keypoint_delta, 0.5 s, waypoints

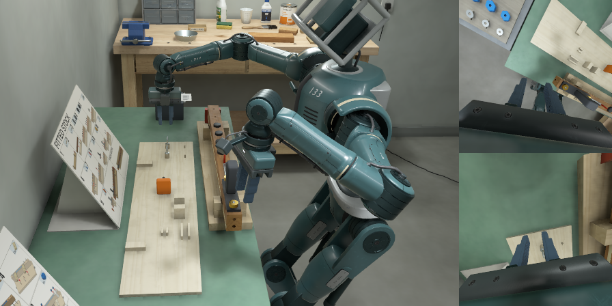R -203 789 1733, 0 100 0, 100 0 10, 26. L 53 619 999, -14 99 5, -36 -10 93, 36. Base. Camera 1733, 1 47 88, 100 -3 0

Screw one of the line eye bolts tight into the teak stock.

R500500500 L500500500 B498578504
